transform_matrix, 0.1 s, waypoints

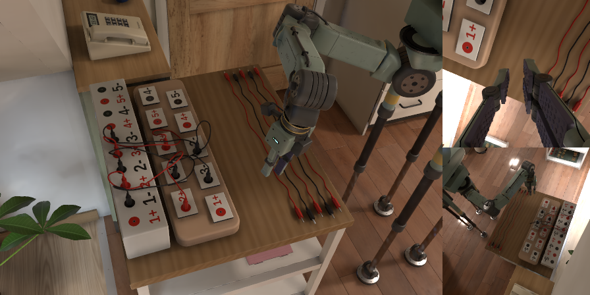R 716 194 152, 16 -10 -98, -92 -38 -11, 18. Base. Camera 1041 749 920, -23 -62 -75, -95 30 4
matrix: 0.365 -0.917 0.163 0.716 -0.918 -0.384 -0.103 0.194 0.157 -0.112 -0.981 0.152; gripper: 0.018
base: 0.000 0.000 0.000

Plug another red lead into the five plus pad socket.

matrix: 0.281 -0.956 0.089 0.691 -0.958 -0.285 -0.042 0.214 0.066 -0.074 -0.995 0.144
